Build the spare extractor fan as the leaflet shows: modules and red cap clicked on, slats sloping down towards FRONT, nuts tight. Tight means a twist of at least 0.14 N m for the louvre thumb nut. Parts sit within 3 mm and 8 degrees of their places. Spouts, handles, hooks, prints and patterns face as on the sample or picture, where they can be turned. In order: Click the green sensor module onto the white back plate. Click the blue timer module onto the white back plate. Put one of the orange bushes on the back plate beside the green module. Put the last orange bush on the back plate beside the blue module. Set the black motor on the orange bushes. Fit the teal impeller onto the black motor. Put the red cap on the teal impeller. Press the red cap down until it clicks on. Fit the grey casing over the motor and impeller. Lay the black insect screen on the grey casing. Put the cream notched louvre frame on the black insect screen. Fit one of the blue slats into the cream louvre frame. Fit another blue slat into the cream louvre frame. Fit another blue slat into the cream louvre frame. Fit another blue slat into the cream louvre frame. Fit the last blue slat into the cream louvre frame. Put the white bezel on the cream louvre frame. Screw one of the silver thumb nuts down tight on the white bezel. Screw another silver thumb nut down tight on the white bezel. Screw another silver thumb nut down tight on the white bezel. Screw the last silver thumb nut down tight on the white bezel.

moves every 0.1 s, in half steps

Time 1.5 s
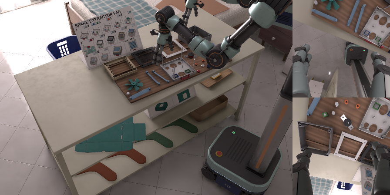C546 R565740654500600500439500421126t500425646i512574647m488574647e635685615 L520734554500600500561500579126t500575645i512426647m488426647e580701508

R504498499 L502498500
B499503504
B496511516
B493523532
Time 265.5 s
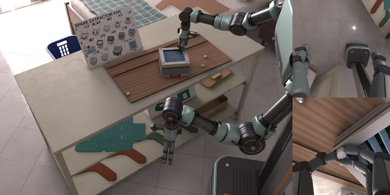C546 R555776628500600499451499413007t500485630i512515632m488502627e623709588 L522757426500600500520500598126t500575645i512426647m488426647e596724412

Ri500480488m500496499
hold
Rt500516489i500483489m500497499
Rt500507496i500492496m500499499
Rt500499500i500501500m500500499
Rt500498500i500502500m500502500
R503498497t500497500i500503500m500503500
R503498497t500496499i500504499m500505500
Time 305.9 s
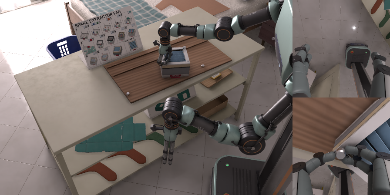C546 R523776591500600501560499580015t500480630i512515632m488508631e597702565 L522757426500600500520500598126t500575645i512426647m488426647e596724412

Rm500512500
Rt500500499i500502499m500510500
Rt500503500m500505500
hold
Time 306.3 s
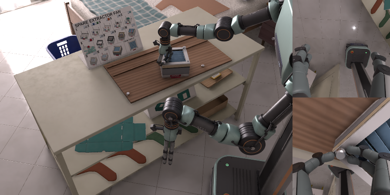C546 R523776591500600500560500580023t500479629i512518631m488519631e597702565 L522757426500600500520500598126t500575645i512426647m488426647e596724412

R504492499t500499500i500503500m500502500
R506482501500496500500t500498500
R513472503500490500500
R530466508500476500500
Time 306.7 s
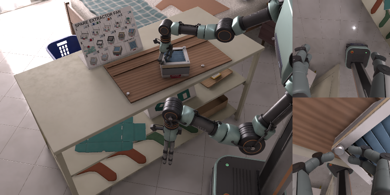C546 R524772591500600500555500583026t500478629i512521631m488521631e599704565 L522757426500600500520500598126t500575645i512426647m488426647e596724412

R552464515500460500500m500501500
R577474524500446500500
R593488531500436500500
R602500533500432500500
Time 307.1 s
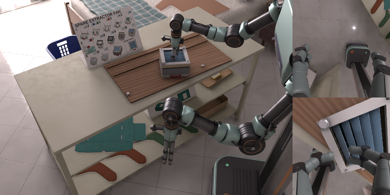C546 R541768597499600501517499599027t500477630i512521631m488521631e614715570 L522757426500600500520500598126t500575645i512426647m488426647e596724412

R602508533500430500500
R602514533500430498500
R600514533500430498500
R602518533500430498500
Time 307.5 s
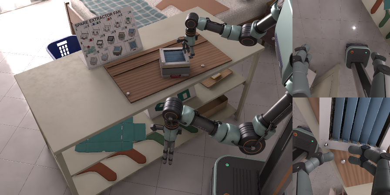C546 R562771604499600501465499594027t500477630i512521631m488521631e636721580 L522757426500600500520500598126t500575645i512426647m488426647e596724412

R599524531498430500500
R595534530498430500500
R586546528500432500500
R570560521500434500500
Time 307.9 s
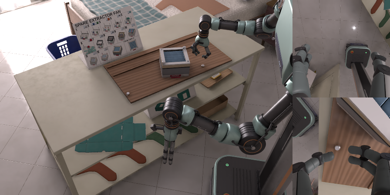C546 R581780610499600500424499565027t500477630i512521631m488521631e657718590 L522757426500600500520500598126t500575645i512426647m488426647e596724412

R552570515500440498500
R530568508500452498500
R513554501500470500500
R504540499500486500500
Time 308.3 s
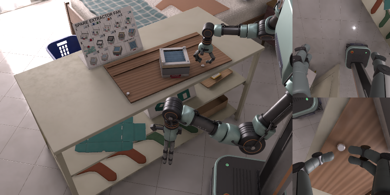C546 R587793612500600499408500539027t500477630i512521631m488521631e661719588 L522757426500600500520500598126t500575645i512426647m488426647e596724412

R502526500
R502510498
hold
hold
hold
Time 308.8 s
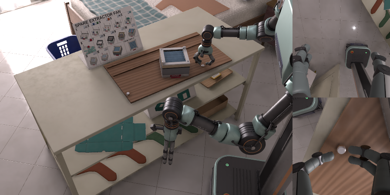C546 R587796612500600500408500538027t500477630i512521631m488521631e660720586 L522757426500600500520500598126t500575645i512426647m488426647e596724412

hold
hold
R500498500
R498498500
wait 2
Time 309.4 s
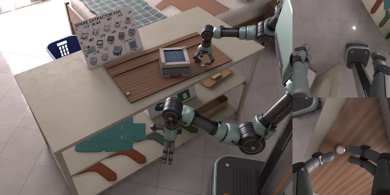C546 R586796612500600500408500539027t500477630i512521631m488521631e660720586 L522757426500600500520500598126t500575645i512426647m488426647e596724412

R502504498500498502500
R503510497
R503518497
R502522498
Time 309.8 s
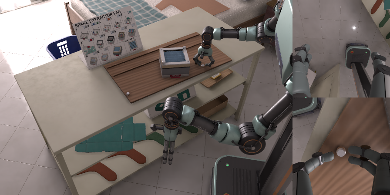C546 R586799612499600500407500538027t500477630i512521631m488521631e660721585 L522757426500600500520500598126t500575645i512426647m488426647e596724412

R502520498
R502512498502500500500
R502504500
hold
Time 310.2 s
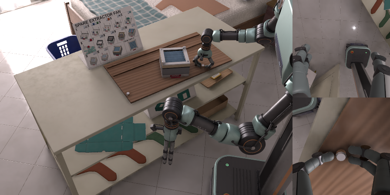C546 R586802612500600500407500538027t500477630i512521631m488521631e658722584 L522757426500600500520500598126t500575645i512426647m488426647e596724412

hold
Rt500505500i500495500m500496500
Rm500495500
Rt500505500i500495500m500495500
R502498498t500503500i500494500m500495500
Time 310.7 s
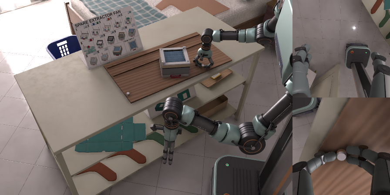C546 R586802612500600500407500538018t500482629i512517631m488517631e658722584 L522757426500600500520500598126t500575645i512426647m488426647e596724412

Rt500503500i500495500m500495500
Ri500494500m500495500
Rt500498500i500497500m500495500
Rt500500499i500499499m500499499
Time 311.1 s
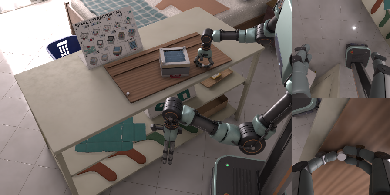C546 R586802612500600500407500538013t500483630i512512632m488513631e658722584 L522757426500600500520500598126t500575645i512426647m488426647e596724412

Rt500503497i500498498m500499498
Rt500506497i500497498m500498498
Ri500497498
Rt500505498i500496498m500496498
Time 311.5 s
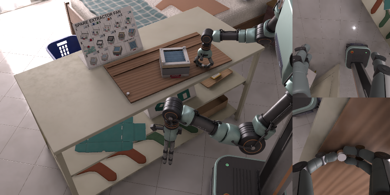C546 R586802612500600500407500538011t500484628i512512631m488513630e658722584 L522757426500600500520500598126t500575645i512426647m488426647e596724412

hold
Rt500504499
hold
R502496500
R502488500
